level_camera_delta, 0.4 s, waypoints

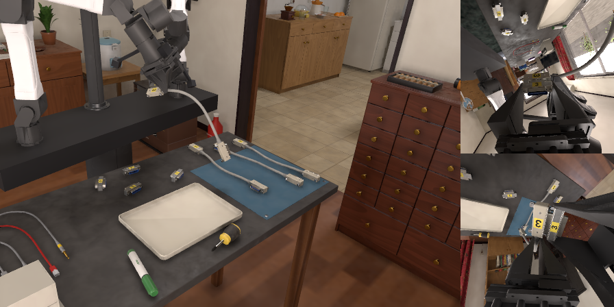R -161 358 1060, 57 82 9, 32 -32 89, 10. L -183 364 1100, -31 36 -88, 84 -33 -43, 54. Camera 617, 4 46 89, 100 -8 0

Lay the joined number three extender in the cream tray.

R500501500500500500490 L500499500500500500512
